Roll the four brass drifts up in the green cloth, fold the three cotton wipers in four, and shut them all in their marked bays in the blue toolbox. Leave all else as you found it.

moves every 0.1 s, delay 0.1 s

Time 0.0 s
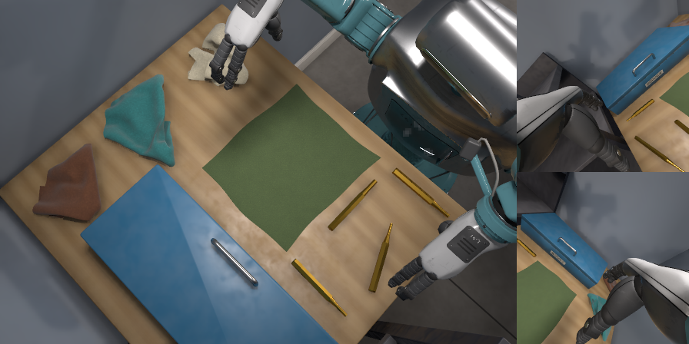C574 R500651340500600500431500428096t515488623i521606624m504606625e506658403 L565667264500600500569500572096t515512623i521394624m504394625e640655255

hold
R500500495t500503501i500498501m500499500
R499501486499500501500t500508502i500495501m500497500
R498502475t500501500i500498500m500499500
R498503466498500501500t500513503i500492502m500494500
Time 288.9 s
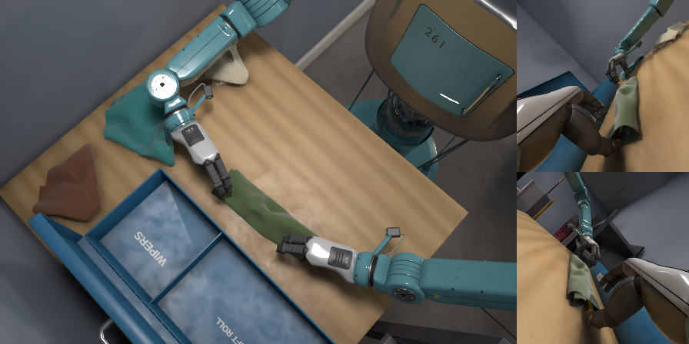C574 R483721309529580447540440431050t515513624i521578625m504578625e505689399 L524722273452587512584550477050t514487625i521422625m504422626e625652257

L498501504t506490499
R502500497 Lt506489499
R501500496 L499500505
R501500495t504511500 L500500505t506489499
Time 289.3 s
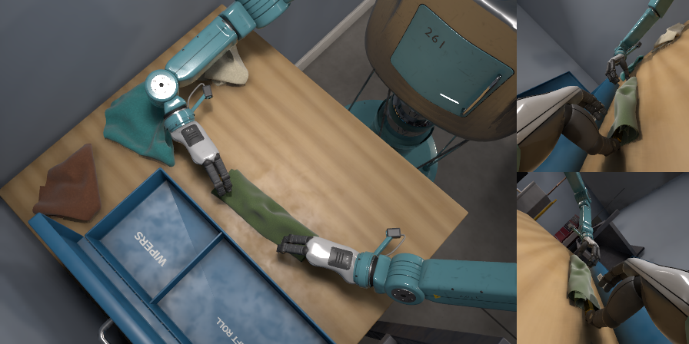C574 R483722309530580447541439432049t515514624i521578625m504578625e505689398 L524723273452587513583550477049t514486625i521422625m504422626e625652257

Rt504512500 L500500506
R502500496
R502500495 L499500505t506489499
R502500495t504512499 L499500505
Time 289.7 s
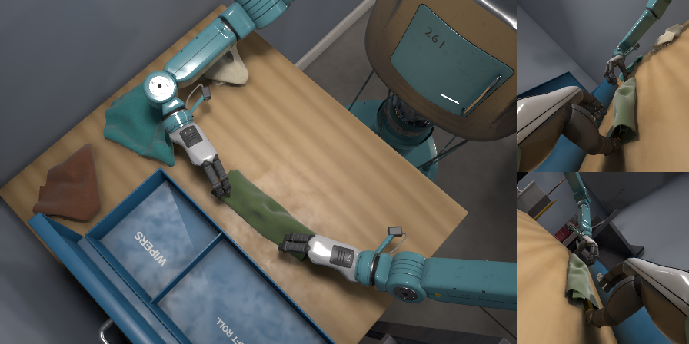C574 R482722309530580447541439432049t515514625i521578625m504578625e505688396 L525723274452587513584550477049t515486625i521422625m504422626e626652256

R502500496 L499500505
R502500496 L498500505
Rt504513499 Lt505488498
hold
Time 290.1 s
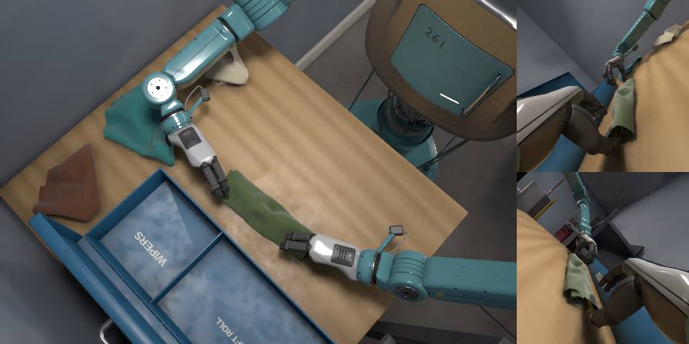C574 R481722308530580447541439432049t515514625i521578625m504578625e505687395 L525723274452587513584550477049t515485625i521422625m504422626e626653256

Rt504513498
L497499504
hold
hold
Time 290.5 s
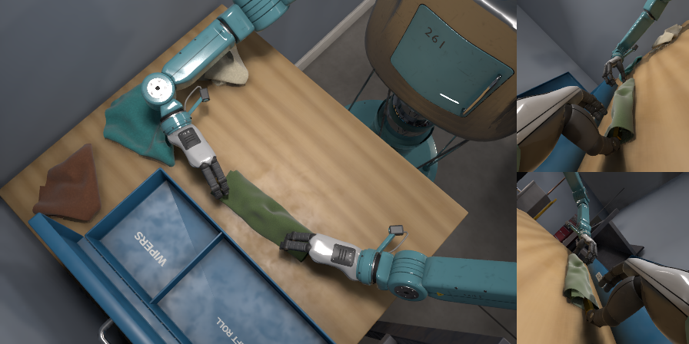C574 R481722308530580447541440432048t514515624i521578625m504578625e504687395 L525723274452587513584550477048t516485624i521422625m504422626e626653256

R503499498t505512499 L498498504
R503498498 L498497503t504488499
R503497498 L497496503
R503496498t506511499 L497495503
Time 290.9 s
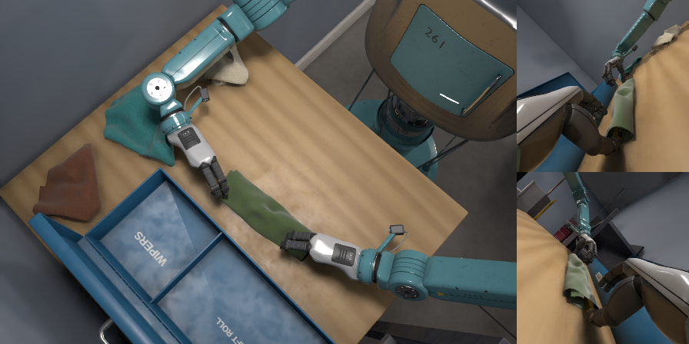C574 R481721308530580447541439432047t514516624i521578625m504578625e504687395 L526723274452587513584550477048t516485624i521422625m504422626e627653256

R503495498 L497494503
R503495498 L497493503
R503495498 L497493503
R504495498t505510499 L497494503
